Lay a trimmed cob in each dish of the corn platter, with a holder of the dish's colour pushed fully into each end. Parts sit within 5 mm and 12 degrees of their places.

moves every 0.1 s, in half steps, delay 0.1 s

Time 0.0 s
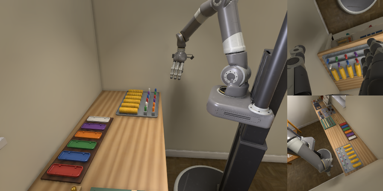C526 R572600561500600500456500410153t500408676i530590678m500590678r470590678e604477485

hold
B505500500
B518500500
B534500500
B545500500
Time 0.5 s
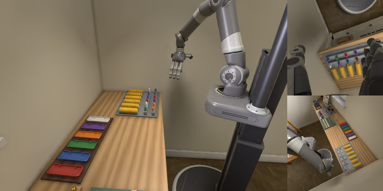C526 R568599563499600500456500410153t500408676i530590678m500590678r470590678e601477486

B549500501
B545500501
B535500500
B520500500
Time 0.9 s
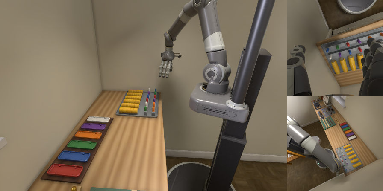C526 R548600573500600500456500410153t500408676i530590678m500590678r470590678e583477495

hold
hold
hold
hold
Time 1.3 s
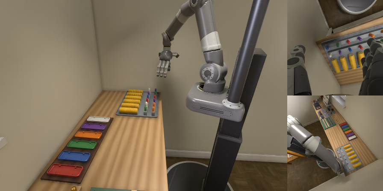C526 R546600574500600500456500410153t500408676i530590678m500590678r470590678e578477497

hold
hold
hold
R500504500
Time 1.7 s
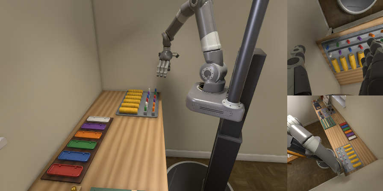C526 R546600574500600500456500410153t500408676i530590678m500590678r470590678e578477497

R500518500e500518500
R500534500e500536500
R500546500e500544502
R500548500e498544504
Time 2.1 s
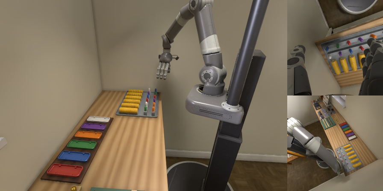C526 R546605574500600500456500410153t500408676i530590678m500590678r470590678e578481498

R500546500e498542502
R500534500e502540496
R500518498e504528494
hold
